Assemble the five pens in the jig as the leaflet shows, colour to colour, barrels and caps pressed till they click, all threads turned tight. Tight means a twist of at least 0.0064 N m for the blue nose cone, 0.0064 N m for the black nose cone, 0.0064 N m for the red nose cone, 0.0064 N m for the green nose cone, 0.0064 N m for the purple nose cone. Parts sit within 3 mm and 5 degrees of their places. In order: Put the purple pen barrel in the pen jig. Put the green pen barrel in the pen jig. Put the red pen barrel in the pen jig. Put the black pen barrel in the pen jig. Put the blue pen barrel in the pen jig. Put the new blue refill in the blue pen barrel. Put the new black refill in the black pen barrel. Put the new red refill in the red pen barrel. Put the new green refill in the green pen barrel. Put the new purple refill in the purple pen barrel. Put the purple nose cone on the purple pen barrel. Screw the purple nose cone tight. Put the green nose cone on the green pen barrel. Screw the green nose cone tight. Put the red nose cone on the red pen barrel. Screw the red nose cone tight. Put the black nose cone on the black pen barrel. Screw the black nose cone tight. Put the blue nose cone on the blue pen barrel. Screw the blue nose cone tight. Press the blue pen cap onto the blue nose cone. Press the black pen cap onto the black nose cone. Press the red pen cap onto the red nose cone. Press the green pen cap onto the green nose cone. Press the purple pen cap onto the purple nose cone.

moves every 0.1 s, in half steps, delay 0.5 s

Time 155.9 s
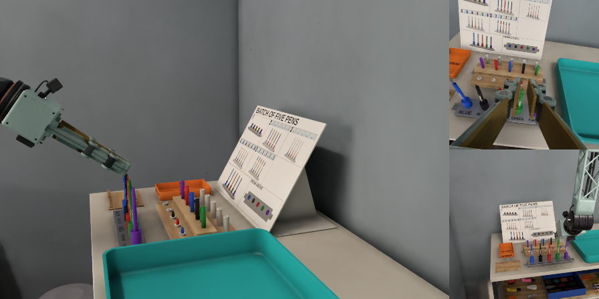C513 R441561483575563523530500405015e374395442

R505496504494500526500
R507496500493500522500
R506496501495500521500
R503498501494500519500
R506496501495500518500
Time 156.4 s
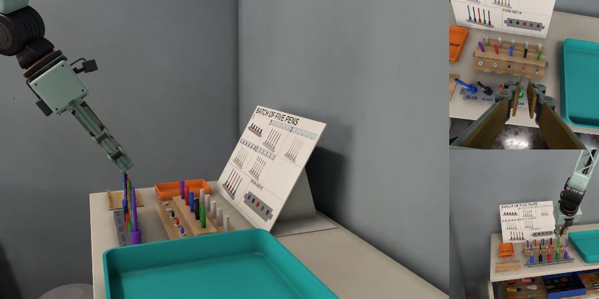C513 R443559484551584516530499405015e386381423

R504498502494498519500
R504496499495498521500
R503498501495500521500
R504496499493500522500
R507496503492500527500
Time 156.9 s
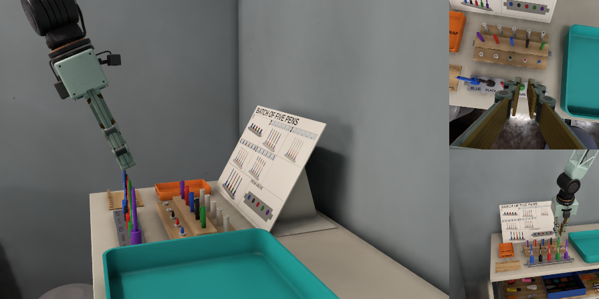C513 R444558484534593510530499405015e394379417

R507496503491496530500
R502502503492486524500
R499508503494474516500
R502514499497468507500
R502516499501466502500
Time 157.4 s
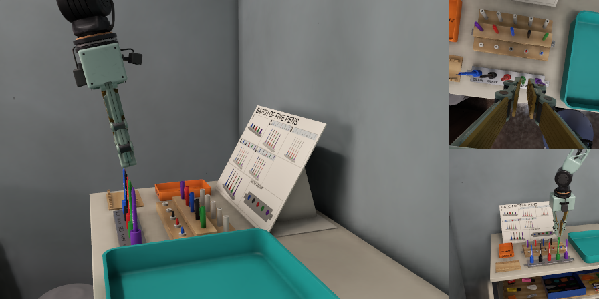C513 R445556485518598505531500405015e401379415

R499518498500464500500
R499518498500464500500
R500516500500466500500
R500514500500470500500
R500510500500480500500
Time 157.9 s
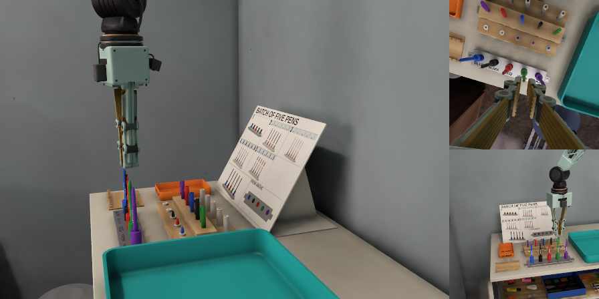C513 R447558485500600500549500413015e410384417

R500506500500488500500
R500502500502494499500
hold
hold
hold
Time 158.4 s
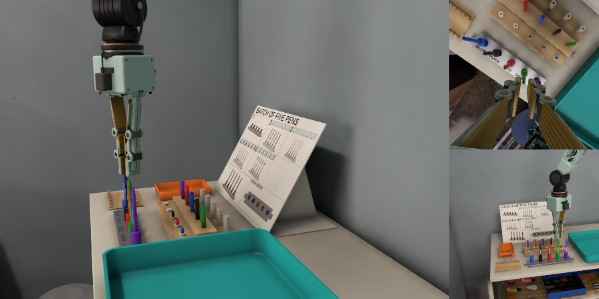C513 R446562485500600500574500432015e411386420

R500510500
R499518498
R500522500
R499518498
R500514500
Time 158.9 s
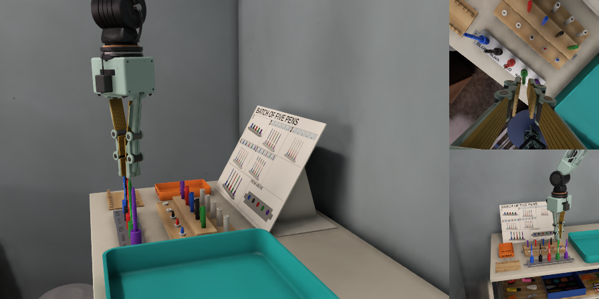C513 R446563485500600500576500435015e411386420

R498510501
R500506500
R500502500
hold
R500500500500500500493
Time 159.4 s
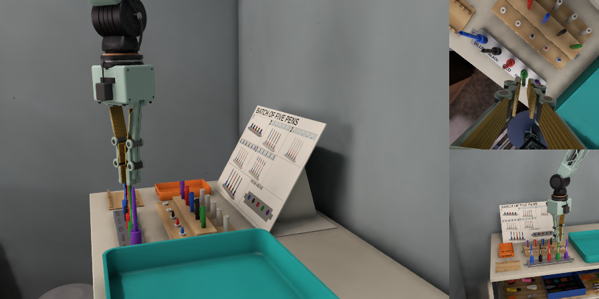C513 R446567485500600500576500435015e413388422

R500500500
hold
hold
R500500500500500500497
hold
hold
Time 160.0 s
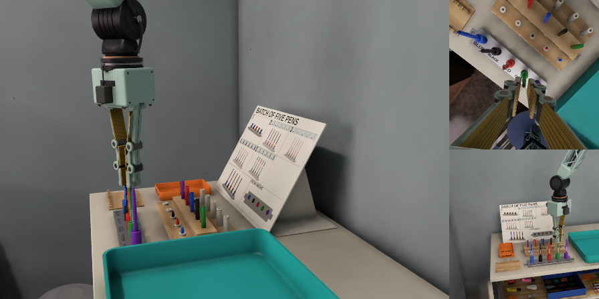C513 R446569485500600500576500435015e413389423

R500500500500534500500
R500500500500566500500
R500500500500578500500
R500500500500578500500
R500500500500578500500
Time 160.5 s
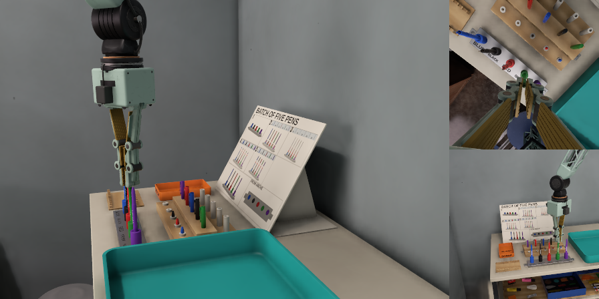C513 R446569485500600500576500435006e413389423

R500500500500578500500
R500500500500578500500
R500500500500578500500
R500500500500578500500
R500500500500578500500
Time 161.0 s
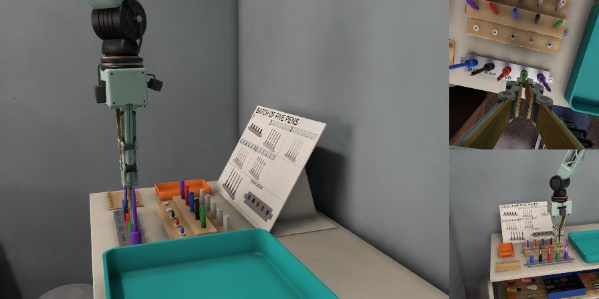C513 R446569485500600500531500405006e413389423

R500500500500578500500
R500500500500578500500
R500500500500578500500
R500500500500578500500
R500500500500578500500
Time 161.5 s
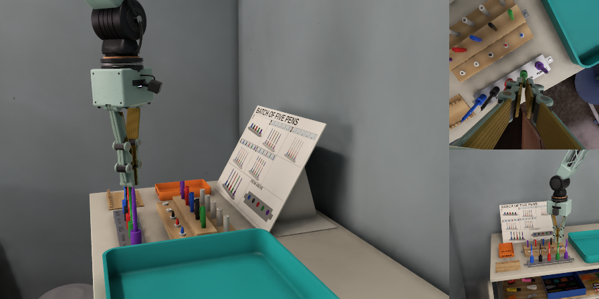C513 R446569485500600500464500407006e413389423

R500500500500578500500
R500500500500578500500
R500500500500576500500
R500500500500576500500
R500500500500578500500
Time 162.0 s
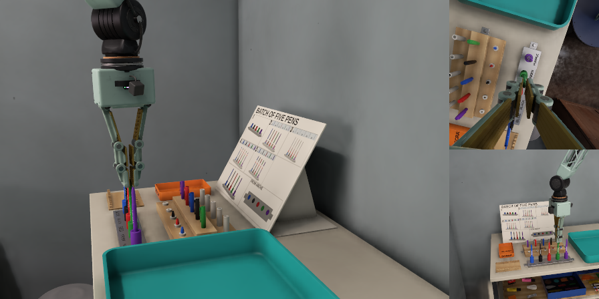C513 R446569485500600500407500464006e413389423

R500498500500578500500
R500498500500578500500
R500500500500580500500
R500500500500582500500
R500498500500582500500
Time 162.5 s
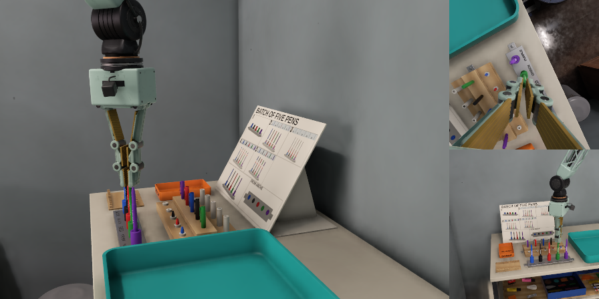C513 R446569485500600500407500537006e413389423

R500498500500580500500
R500498500501580502500
R500498500501582502500
R500500500500582500500
R498500501500580500500
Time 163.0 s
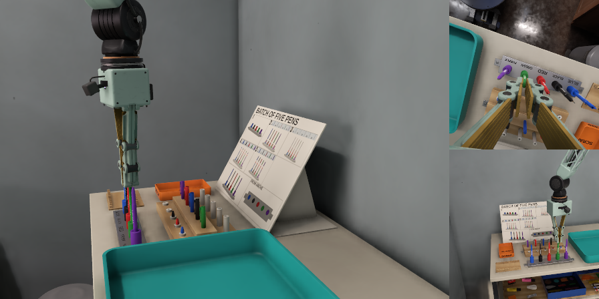C513 R446569485500600500459500591006e413389423

R500498500500580500500
R500498500500580500500
R500498500500580500500
R500498500500578500500
R500498500500578500500
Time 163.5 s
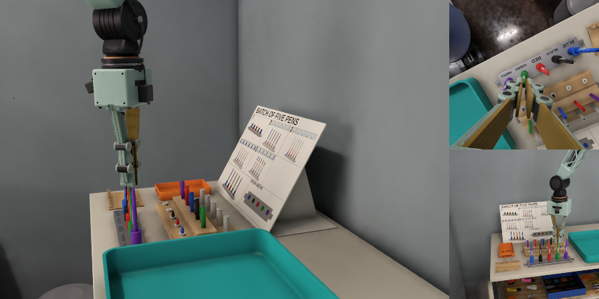C513 R446569485500600500535500593006e413389423

R500498500500578500500
R499498498500578500500
R499498498500566500500
R500498500500544500500
R500498500500526500500
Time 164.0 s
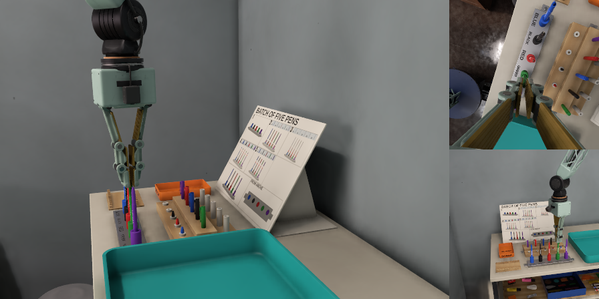C513 R446569485500600500591500543006e413389423

R500498500500514500508
hold
hold
R500500500500500500500
hold
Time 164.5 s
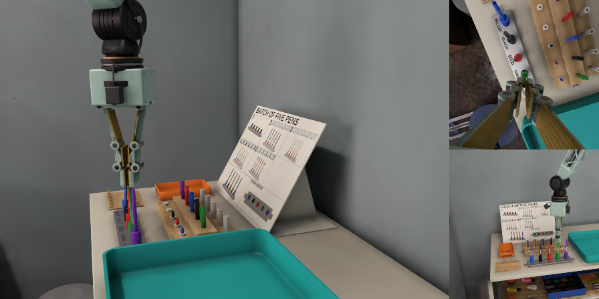C513 R446569485500600500599500483006e413389423

R500500500500478500500
R500500500500446500500
R500500500500428500500
R500500500500422500500
R500500500500422500500
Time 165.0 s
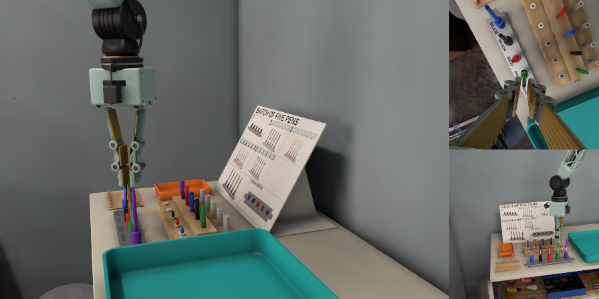C513 R446569485500600500596500474015e413389423

R500500500500422500500
R500500500500420500500
R500500500500418500500
R500500500500418500500
R500500500500420500500
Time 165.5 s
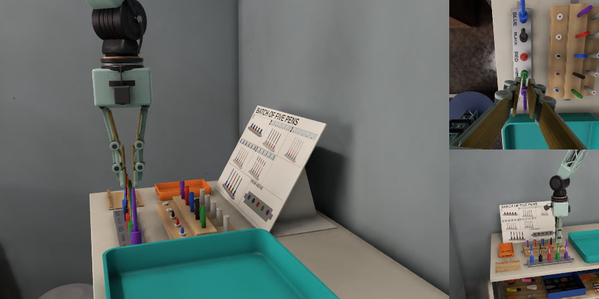C513 R446569485500600500597500523015e413389423

R500500500500420500500
R500500500500418500500
R500500500500420500500
R500500500500420500500
R500500500500418500500
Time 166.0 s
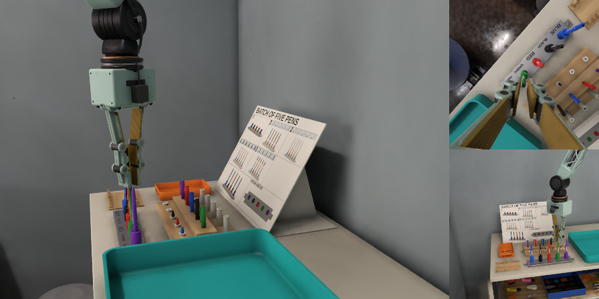C513 R446569485500600500554500584015e413389423

R500500500500418500500
R500500500500420500500
R500500500499420498500
R500500500499420498500
R500500500500422500500
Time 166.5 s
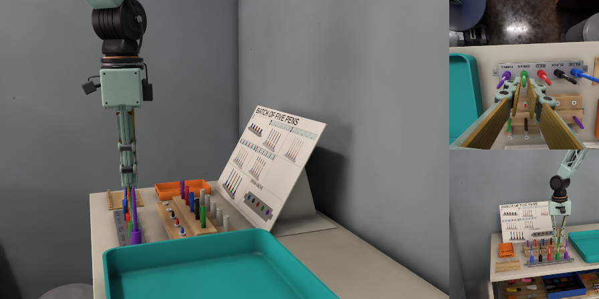C513 R446569485500600500479500598015e413389423

R500500500500422500500
R500500500500422500500
R498500501500422500500
R500500500500422500500
R500500500500422500500
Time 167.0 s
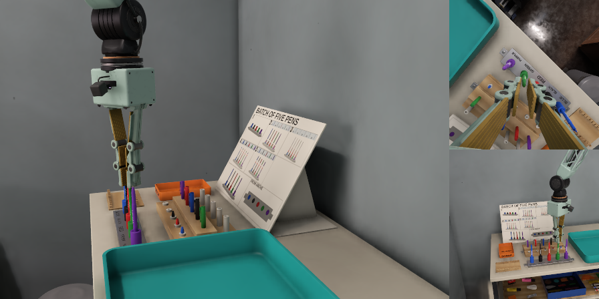C513 R446569485500600500416500554015e413389423

R500500500500422500500
R500500500500422500500
R500500500500424500500
R500500500500424500500
R500500500500422500500
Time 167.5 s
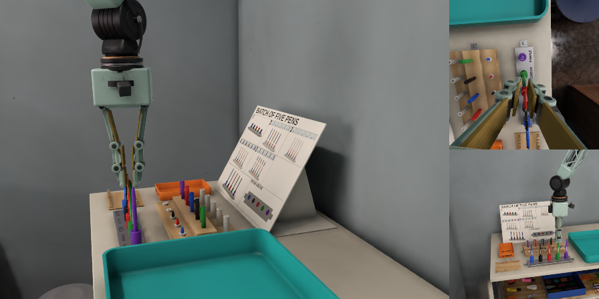C513 R446569485500600500402500482015e413389423

R500500500500422500500
R500500500500422500500
R500500500500422500500
R500500500500430500500
R500500500500450500500
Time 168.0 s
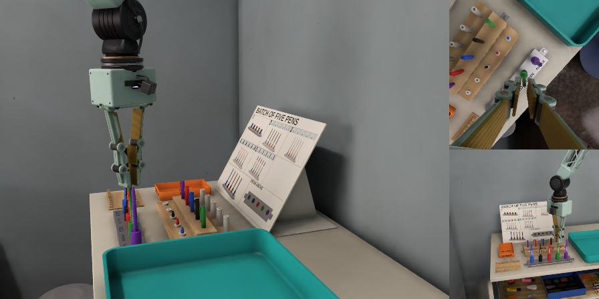C513 R446569485500600500440500420015e413389423

R500500500500470500500
R500500500500484500500
R500500500500492500500
hold
hold
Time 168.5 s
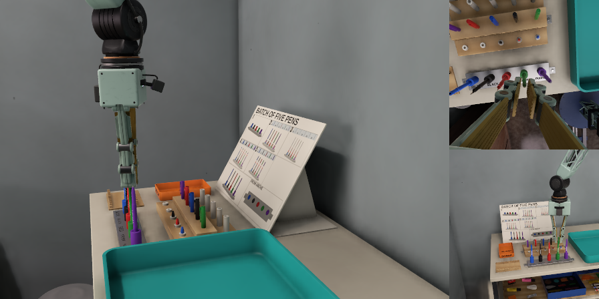C513 R446569485500600500504500400015e413389423

R500500500500500500493
hold
hold
hold
R500500500500500500497
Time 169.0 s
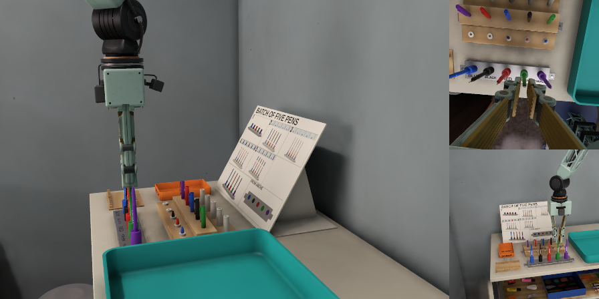C513 R446569485500600500526500403015e413389423

hold
hold
R500500500500534500500
R500500500500568500500
R500500500500578500500
R500500500500578500500
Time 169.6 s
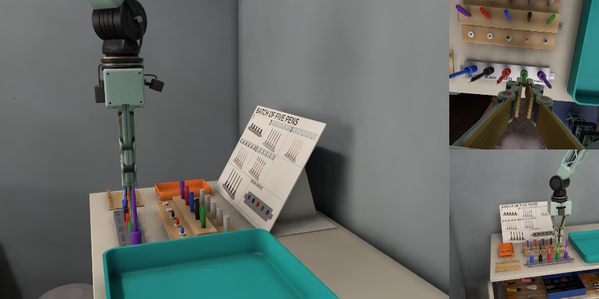C513 R446569485500600500526500403007e413389423

R500500500500578500500
R500500500500578500500
R500500500500578500500
R500500500500578500500
R500500500500578500500
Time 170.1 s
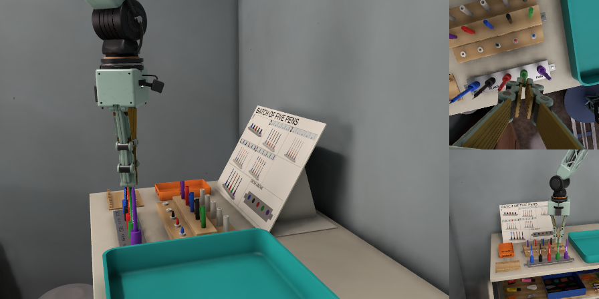C513 R446569485500600500493500400006e413389423

R500500500500578500500
R500500500500578500500
R500500500498578501500
R499500498498578501500
R500500500500578500500
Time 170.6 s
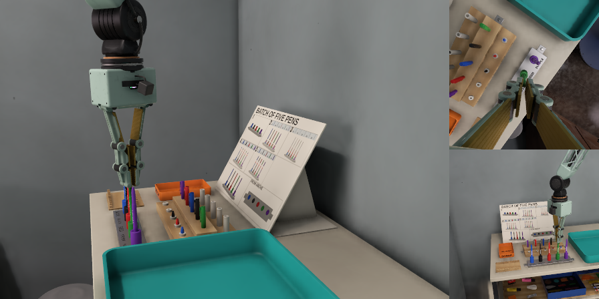C513 R446569485500600500422500438006e413389423

R500500500500578500500
R500500500500578500500
R500500500500578500500
R500500500500576500500
R500500500500578500500
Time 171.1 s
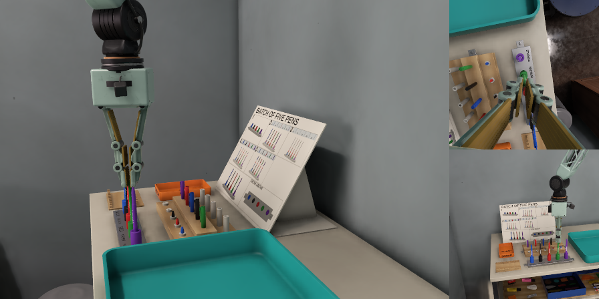C513 R446569485500600500400500508006e413389423

R500500500500580500500
R500500500500582500500
R500500500500580500500
R500500500500580500500
R500500500501582502500
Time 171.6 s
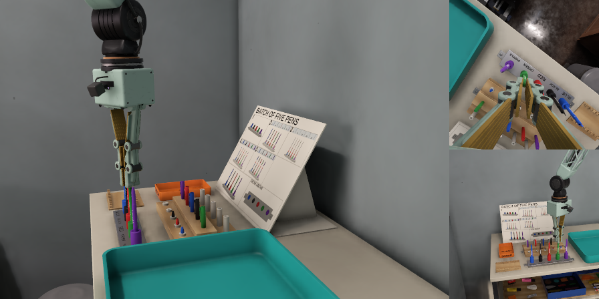C513 R446569485500600500433500574006e413389423

R500500500501582502500
R500500500500580500500
R498500501500580500500
R498500501500580500500
R500500500500582500500
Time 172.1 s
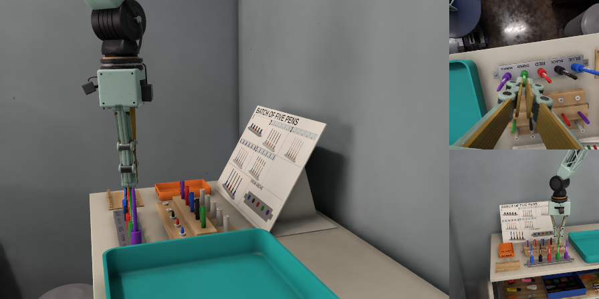C513 R446569485501600500504500600006e413389423

R500500500500582500500
R500500500501580502500
R500500500501578502500
R500500500500578500500
R500500500500564500500
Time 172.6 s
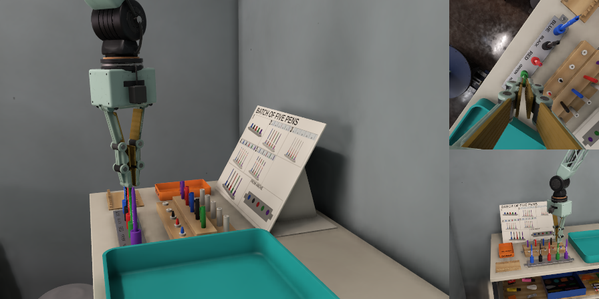C513 R446569485500600500568500573006e413389424

R500500500500542500500
R500500500500524500500
R500500500500512500508
hold
R500500500500502500500
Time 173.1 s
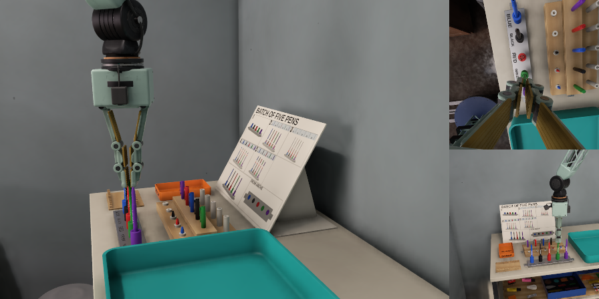C513 R446569485500600500600500497006e413389423

hold
R500500500500498500500
R500500500500474500500
R500500500500444500500
R500500500500426500500
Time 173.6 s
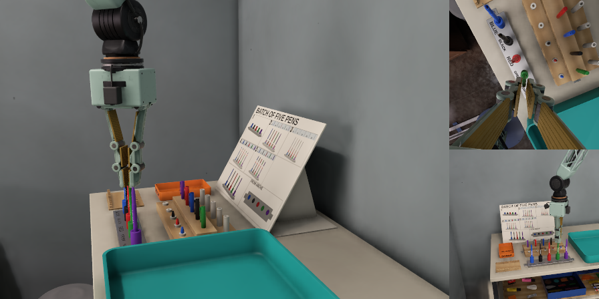C513 R446569485500600500597500474014e413389423

R500500500500422500500
R500500500500422500500
R500500500500422500500
R500500500500420500500
R500500500500418500500
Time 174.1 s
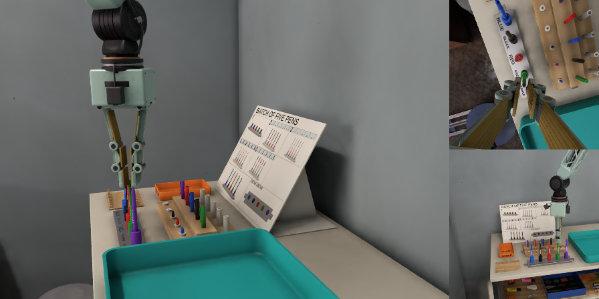C513 R446569485500600500600500494014e413389423

R500500500500418500500
R500500500500420500500
R500500500500420500500
R500500500500420500500
R500500500500418500500
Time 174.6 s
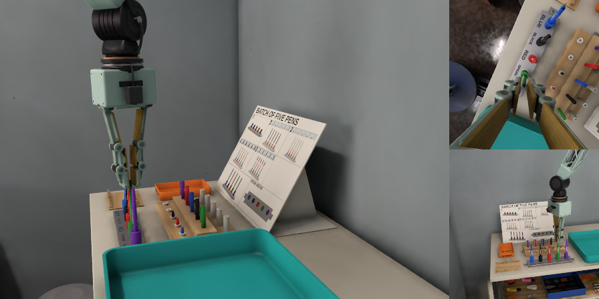C513 R446569485500600500576500565014e413389423

R500500500500418500500
R500500500500420500500
R500500500500420500500
R500500500500420500500
R500500500500420500500
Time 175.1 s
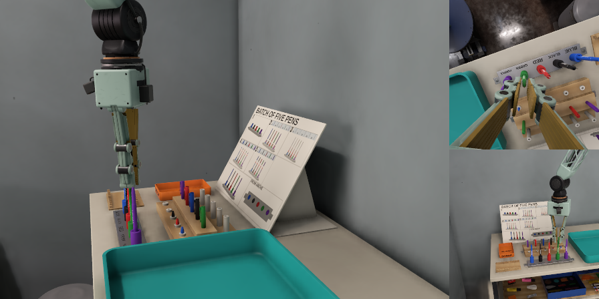C513 R446569485500600500508500600014e413389423

R500500500500420500500
R500500500499420498500
R500500500499422498500
R500500500500422500500
R500500500500422500500
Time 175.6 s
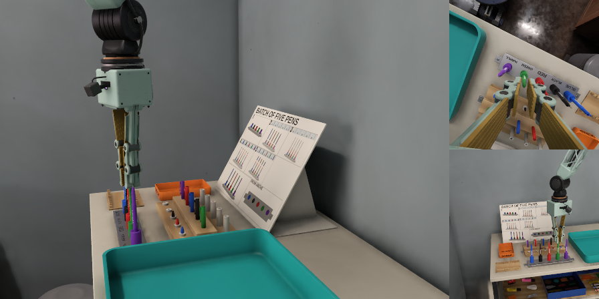C513 R446569485500600500436500577014e413389423

R500500500500422500500
R500500500500422500500
R500500500500422500500
R500500500500422500500
R500500500500424500500
